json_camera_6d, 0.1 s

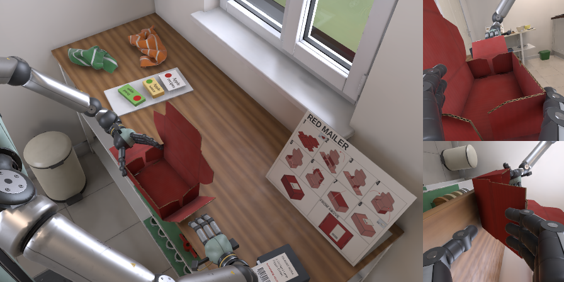R -37 269 1200, -53 -45 72, -13 -80 -59, 39, tips 0 -32 145, 23 25 146, 0 24 147, -23 25 147. L -250 62 1380, 63 62 -47, -75 64 -16, 126, tips 0 79 143, 23 -72 147, 0 -75 147, -23 -79 144. Base. Camera 1176, 0 -65 -76
{"right": {"position": [-0.037, 0.269, 1.200], "rotation": [-0.839, 0.403, -0.365, -0.126, -0.797, -0.591], "gripper": 0.039, "thumb": [0.000, -0.032, 0.145], "index": [0.023, 0.025, 0.146], "middle": [0.000, 0.024, 0.147], "ring": [-0.023, 0.025, 0.147]}, "left": {"position": [-0.250, 0.062, 1.380], "rotation": [-0.206, -0.457, -0.865, -0.749, 0.642, -0.161], "gripper": 0.126, "thumb": [0.000, 0.079, 0.143], "index": [0.023, -0.072, 0.147], "middle": [0.000, -0.075, 0.147], "ring": [-0.023, -0.079, 0.144]}, "base": [0.000, 0.000, 0.000]}

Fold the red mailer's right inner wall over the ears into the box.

{"right": {"position": [-0.037, 0.268, 1.200], "rotation": [-0.842, 0.399, -0.364, -0.124, -0.799, -0.589], "gripper": 0.033, "thumb": [0.000, -0.026, 0.144], "index": [0.023, 0.023, 0.146], "middle": [0.000, 0.023, 0.147], "ring": [-0.023, 0.023, 0.147]}, "left": {"position": [-0.251, 0.066, 1.386], "rotation": [-0.172, -0.489, -0.855, -0.759, 0.619, -0.201], "gripper": 0.126, "thumb": [0.000, 0.076, 0.145], "index": [0.023, -0.071, 0.147], "middle": [0.000, -0.074, 0.147], "ring": [-0.023, -0.074, 0.147]}, "base": [0.000, 0.000, 0.000]}
